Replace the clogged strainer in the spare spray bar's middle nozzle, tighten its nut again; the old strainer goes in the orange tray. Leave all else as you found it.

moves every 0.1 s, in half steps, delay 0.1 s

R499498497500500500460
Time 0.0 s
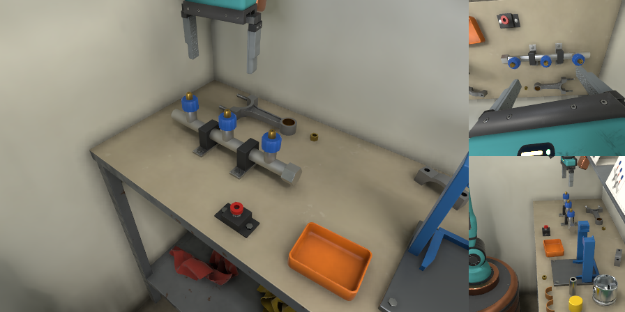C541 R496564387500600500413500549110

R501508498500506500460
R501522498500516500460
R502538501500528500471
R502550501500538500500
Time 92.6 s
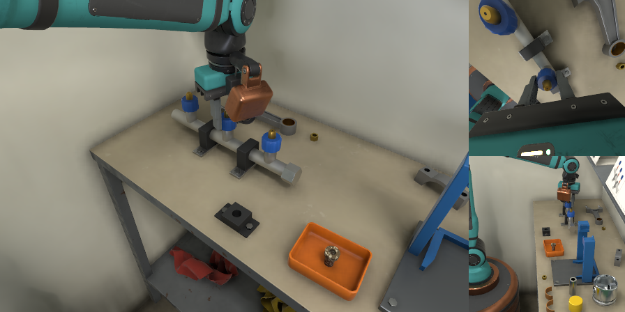C541 R498598389500600500587500549036

R499496497500524500500
R499496497500518500500
R499496497500516500500
R498498499500496500500
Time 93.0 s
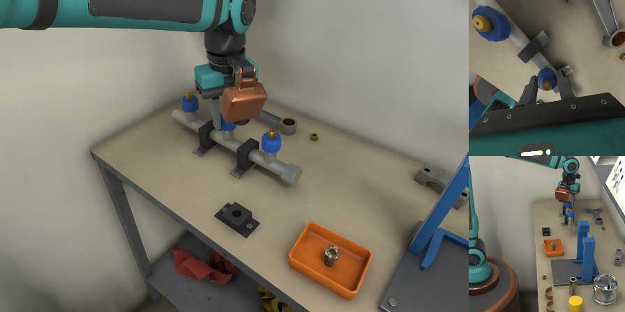C541 R498598389500600500592500539036

hold
hold
hold
hold
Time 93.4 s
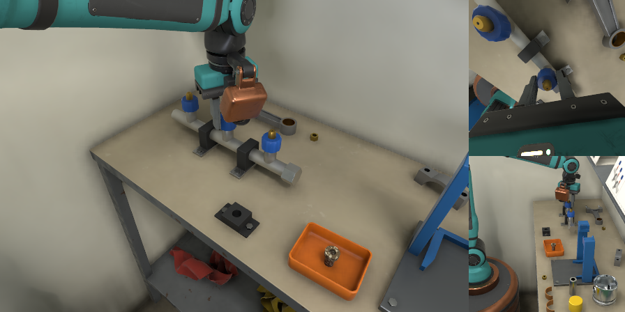C541 R498598389500600500591500541036

R499498497500498500524
hold
hold
hold
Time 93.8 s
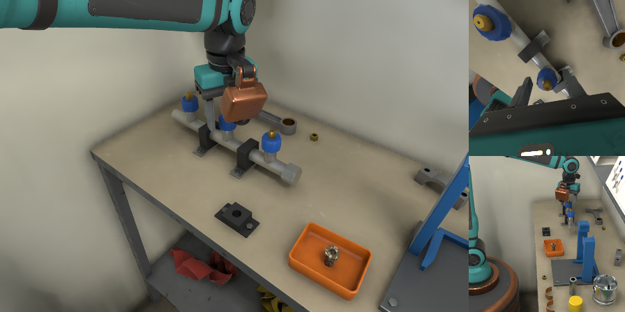C541 R498598389500600500591500541060

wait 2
R500486500500500500520
R500472500
R498452499
R498440495500496500500
R492430487500486500500
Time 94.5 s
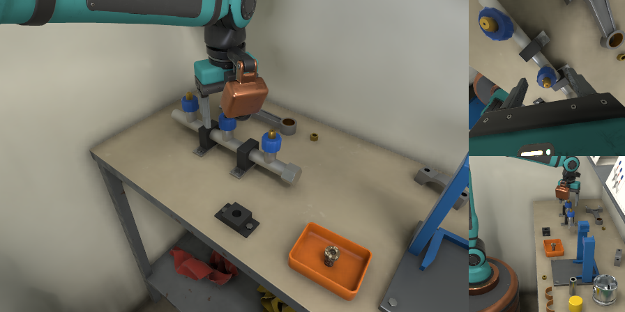C541 R498595389500600500591500541080

R486428474500472500500
R476432455500460500500
R468440442500454500500
R461448431500452500500
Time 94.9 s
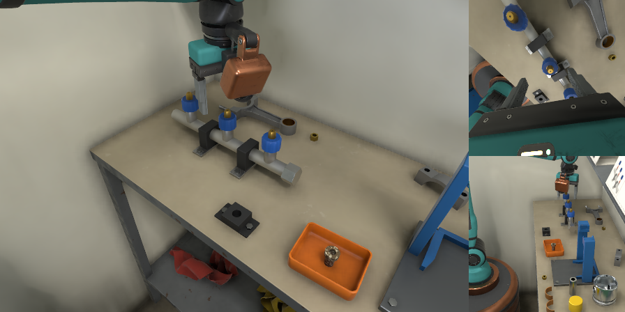C541 R495583384500600500584500555080

R460456428500454500500
R462466433500458500500
R468472442500464500500
R475482457500474500500
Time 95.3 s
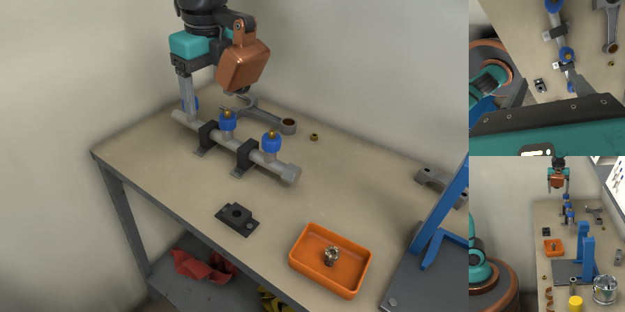C541 R489576374500600500567500574080

R485486471500484500500
R491492484500492500500
hold
hold
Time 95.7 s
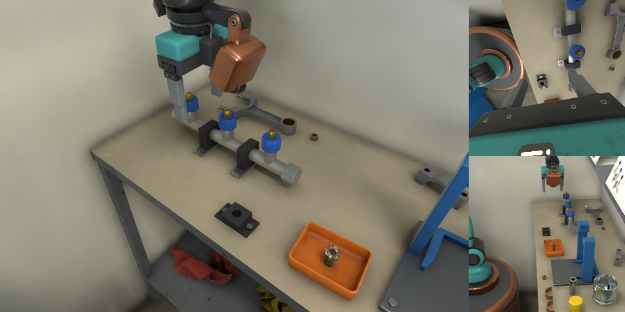C541 R487574369500600500560500580080

hold
hold
hold
hold
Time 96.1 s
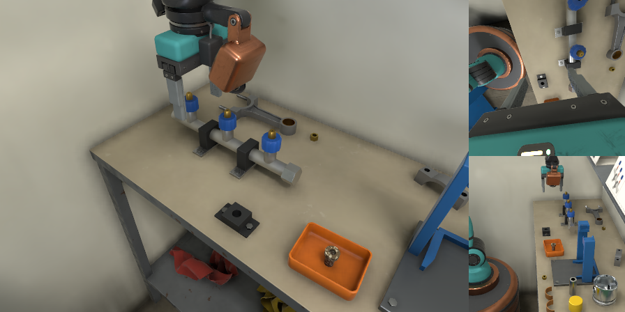C541 R487574369500600500560500580080

hold
hold
hold
hold
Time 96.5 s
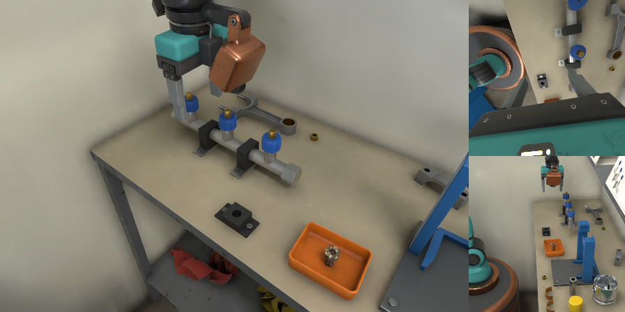C541 R487574369500600500560500580080

done
